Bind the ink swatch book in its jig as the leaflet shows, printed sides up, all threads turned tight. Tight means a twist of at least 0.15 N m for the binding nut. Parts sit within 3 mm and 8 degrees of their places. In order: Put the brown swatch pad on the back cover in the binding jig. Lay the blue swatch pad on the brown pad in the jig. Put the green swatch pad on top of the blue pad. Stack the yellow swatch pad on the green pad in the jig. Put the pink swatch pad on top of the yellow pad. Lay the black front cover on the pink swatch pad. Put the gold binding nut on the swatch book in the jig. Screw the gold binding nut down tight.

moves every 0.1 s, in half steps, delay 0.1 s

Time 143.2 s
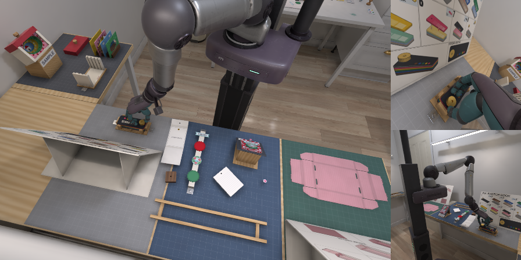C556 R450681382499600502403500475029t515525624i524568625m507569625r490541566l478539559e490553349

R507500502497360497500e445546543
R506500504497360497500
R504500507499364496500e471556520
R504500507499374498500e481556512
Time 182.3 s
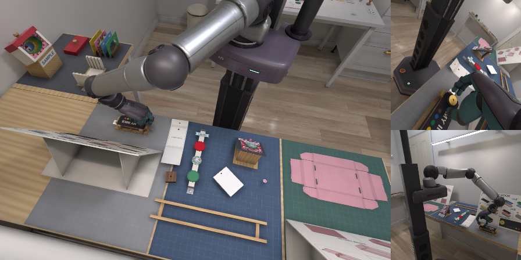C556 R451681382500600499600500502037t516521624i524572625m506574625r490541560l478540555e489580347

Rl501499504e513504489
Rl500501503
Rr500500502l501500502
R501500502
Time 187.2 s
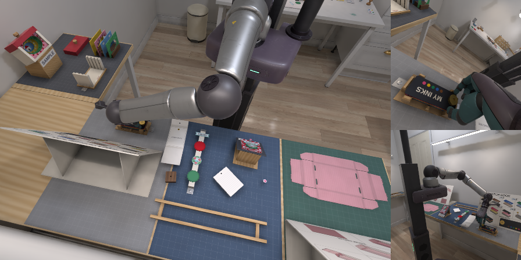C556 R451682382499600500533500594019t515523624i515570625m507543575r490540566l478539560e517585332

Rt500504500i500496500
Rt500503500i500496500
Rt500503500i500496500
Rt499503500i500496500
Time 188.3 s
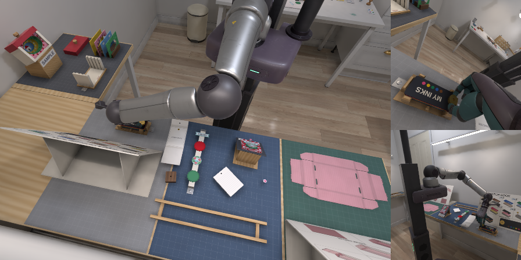C556 R451682382500600500533500594008t516530624i516563625m507543571r490540563l479539557e517585332

Rm500500497r500500497l500500498
Rm500500497r500500497l500500498
hold
Rt500516495m500500497r500501497l500501498
hold
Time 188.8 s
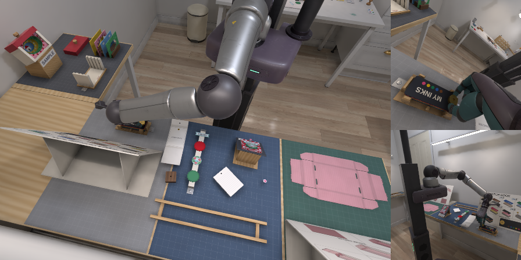C556 R451682382500600500533500594008t516530624i515563625m507544567r490540559l479539554e517585332

Rm500500497l500501498
hold
Rm500501498r499501499l500501499
hold
hold
Rr500501499l500501499
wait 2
Rt501514496i502487496m500500501r500500501l500500501
Rt500499500i500501500m500500502r500499502l500499502
Rt499495500i500505500m500500503r500499503
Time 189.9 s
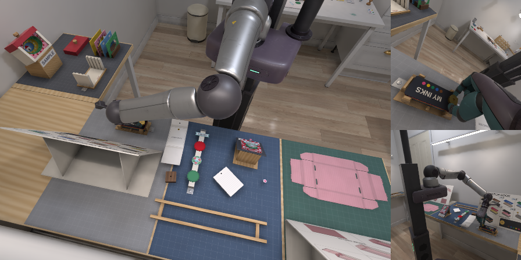C556 R451682382500600500533500594009t516530624i515563625m507545564r490542557l478542552e517585332

Rt495496500i504504500r500499503l501499502
Rt490499500i510500500m500500502l501500502
Rt486504500i513496500m500500502r500500502
Rt488507500i512494500
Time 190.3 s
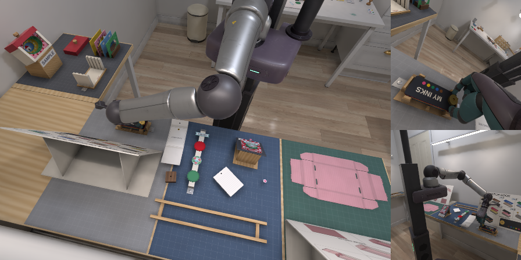C556 R451682382499600500533500594013t507527624i524565626m507545567r490541560l478541554e517585332

Rt496510500i504491499m500500502r500500501l500500501
Rt506514499i496487497r500500501
Rt513517497i492482494l500499501
Rt515511498i493486495m500500501r500500501
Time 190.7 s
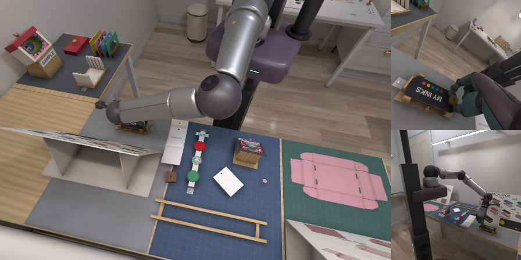C556 R451682382499600500533500594001t503536624i528558625m507544568r490541561l478541555e517585332

hold
Rt514512497
Rt513513496i494486494r500500501l501500501
Rt513514495i493485494
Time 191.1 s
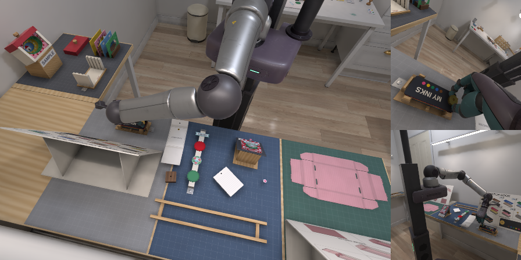C556 R451682382499600500533500594003t507534625i526559626m507544569r490541562l478540556e517585332

Rt513515494i493485493
Rt514516494m500500501
R501498502i497484493
Rt514518494
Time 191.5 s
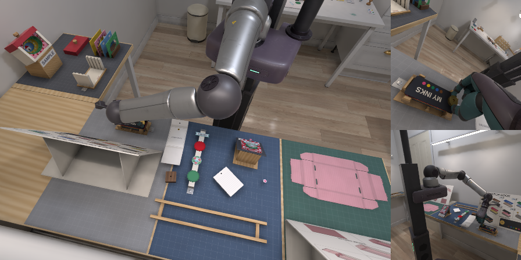C556 R451683382499600500533500595006t508532624i519561625m507544570r490541563l479540557e517585332

Rt508499500i496502500
Rt508496500i498505500
Rt505494500i499506500
Rt500496500i502504500
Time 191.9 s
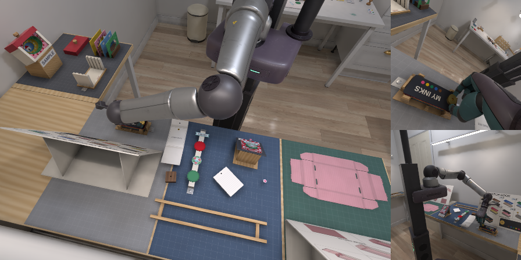C556 R452682382499600500533500594012t515528624i515565625m507545570r490541563l479540557e517585332

Rt493499500i508501500
Rt487503500i512497500
Rt487506500i513494500
Rt492508500i507492500
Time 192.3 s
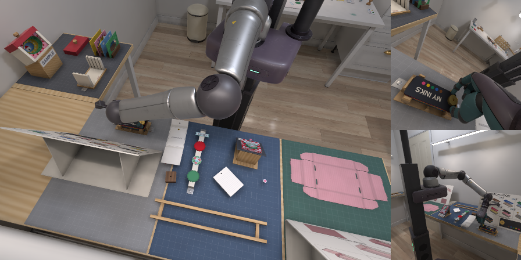C556 R451682382499600500533500594011t504529624i527564625m507545570r490541563l479540557e517585332

Rt502512499i499489498
Rt511516497i493484495
Rt513517497i492483494
Rt515511498i494487495
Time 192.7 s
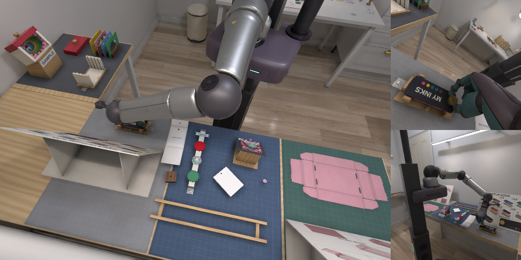C556 R451682382500600500533500594000t503536624i527558625m507545570r490541563l479540557e517585332

Ri494487495
Rt515512497i494486494
Rt514513496i493486494
Rt515515494i494485493
Ri494485493
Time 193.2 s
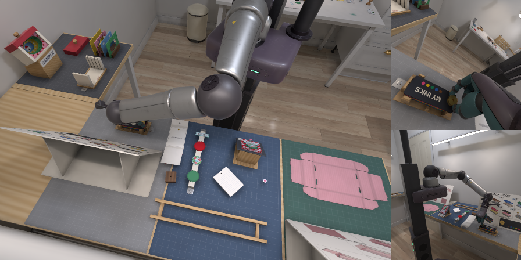C556 R452682382499600500533500594004t506533624i523560626m507545570r490541563l479540557e517585332

Rt515516494
Rt514518494
Ri499483494
Rt509497500i497503500
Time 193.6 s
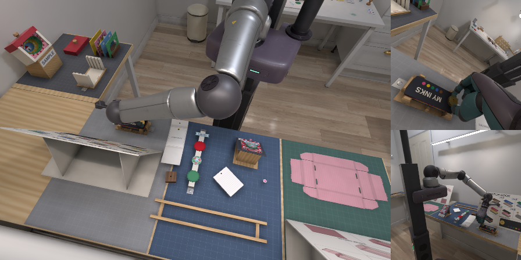C556 R452682382500600500533500594005t510532624i517561625m507545570r490541563l479540557e517585332

Rt506493500i498506500
Rt504493500i501506500
Rt496497500i505503500
Rt489502500i511499500
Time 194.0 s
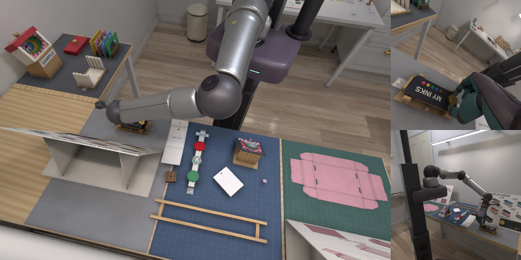C556 R451682382499600500533500594015t515526624i517567625m507545570r490541563l479540557e517585332

Rt486506500i513495500
Rt490508500i510493500
Rt498510500i502491499
Rt508514499i495486497
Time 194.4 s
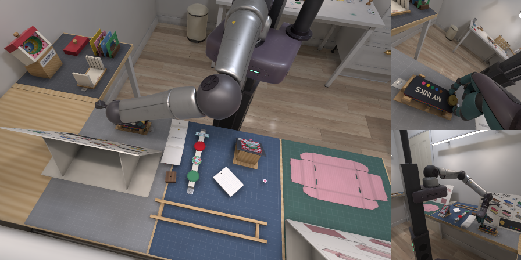C556 R451682382499600500533500594004t501533624i530560625m507545570r490541563l479540557e517585332

Rt513517497i492483494
Rt515511498i493486495
hold
Rt515511497
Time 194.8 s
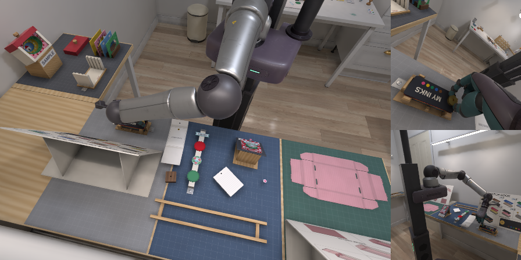C556 R451682382500600500533500594002t505535624i526559626m507545570r490541563l479540557e517585332

Rt514513496i494486494
Rt514514495
Rt514515494i494485493
Rt514516494
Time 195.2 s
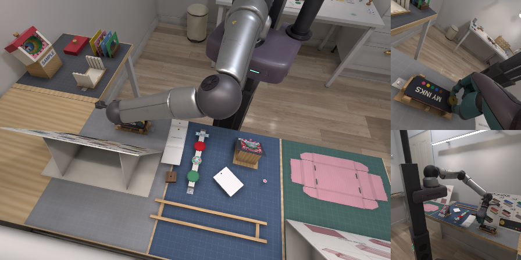C556 R451682382499600500533500594005t507533624i522560626m507545570r490541563l479540557e517585332

Rt514517494i496484493
hold
Rt508498500i496503500
Rt506495500i499505500
